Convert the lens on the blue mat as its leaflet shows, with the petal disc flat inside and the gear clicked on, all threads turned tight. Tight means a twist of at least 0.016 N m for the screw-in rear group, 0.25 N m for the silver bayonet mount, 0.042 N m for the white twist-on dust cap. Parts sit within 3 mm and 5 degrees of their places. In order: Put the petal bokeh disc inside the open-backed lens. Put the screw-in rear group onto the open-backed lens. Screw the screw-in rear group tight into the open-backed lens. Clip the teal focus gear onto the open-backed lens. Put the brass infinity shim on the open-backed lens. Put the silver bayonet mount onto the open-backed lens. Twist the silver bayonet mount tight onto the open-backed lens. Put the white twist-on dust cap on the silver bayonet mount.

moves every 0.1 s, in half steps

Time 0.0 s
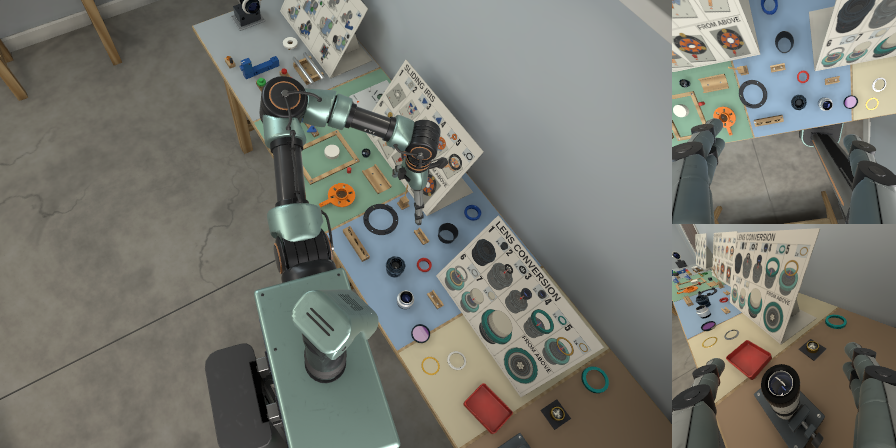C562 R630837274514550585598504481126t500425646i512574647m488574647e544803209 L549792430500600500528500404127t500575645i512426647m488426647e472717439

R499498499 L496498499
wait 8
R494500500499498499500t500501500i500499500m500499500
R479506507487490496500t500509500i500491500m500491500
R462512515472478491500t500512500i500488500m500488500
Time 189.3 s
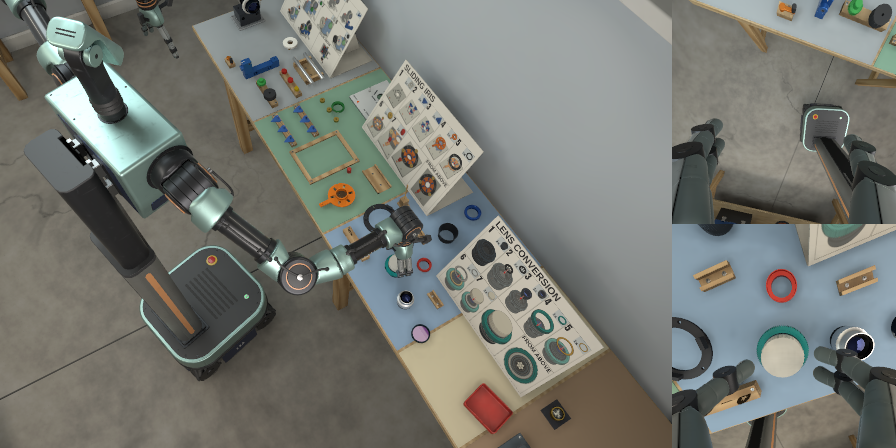C562 R550858414507600500520498402061t500461639i512539640m488538640e476799376 L358813586500600500571500429127t500575645i512426647m488426647e286738558

R495450497502500479500
R496464499501500481500
R496480501501500487500
R498490501
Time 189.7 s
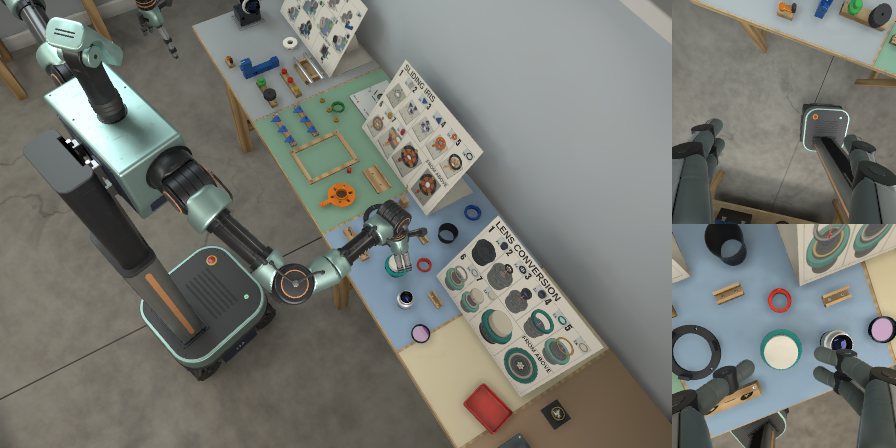C562 R550850414520598500520496402061t500461639i512539640m488538640e475789365 L358813586500600500571500429127t500575645i512426647m488426647e286737558

hold
hold
hold
hold
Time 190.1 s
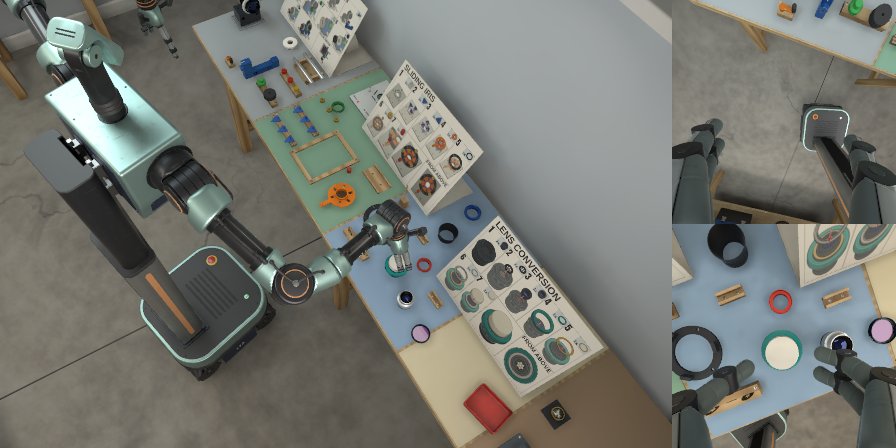C562 R550850414521598500520496402061t500461639i512539640m488538640e475788365 L358813586500600500571500429127t500575645i512426647m488426647e286737558

hold
hold
hold
hold
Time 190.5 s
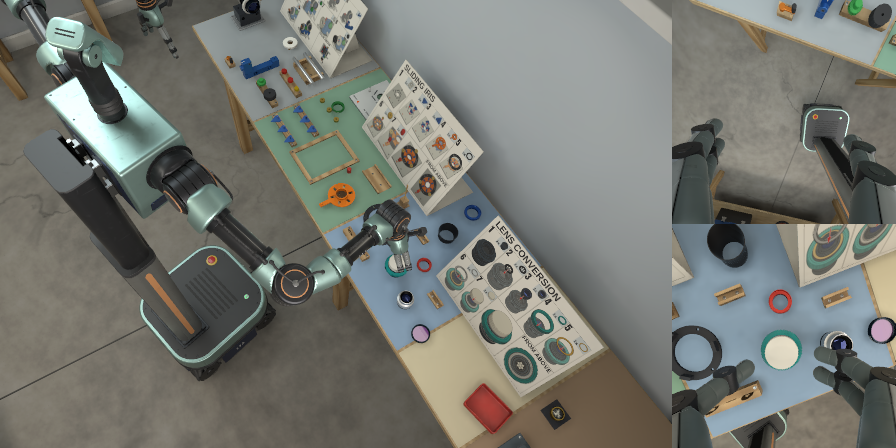C562 R550850414521598500520496402061t500461639i512539640m488538640e475788365 L358813586500600500571500429127t500575645i512426647m488426647e286737558

hold
hold
hold
hold
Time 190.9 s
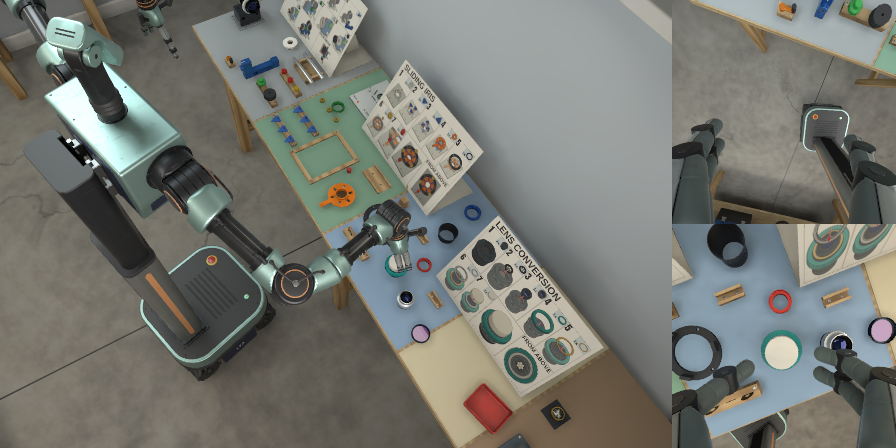C562 R550850414521598500520496402061t500461639i512539640m488538640e475788365 L358813586500600500571500429127t500575645i512426647m488426647e286737558

done
